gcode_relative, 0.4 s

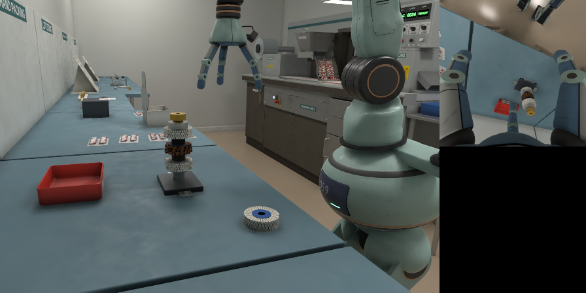R 342 -49 206, 0 0 -100, 0 100 0, 142, tips 0 -82 147, 71 41 147, -71 41 147. Base. Camera 533 784 264, -20 -95 -26, -98 20 2

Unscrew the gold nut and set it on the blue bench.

G91 G1 X9.6 Y11.3 Z-0.9 A0.0 B0.0 C-22.2 S122.9
M100 (thumb) 0.0 12.0 0.0
M100 (index) -11.4 -5.8 0.2
M100 (middle) 11.4 -5.9 0.3
M100 (base) 0.4 0.1 0.0
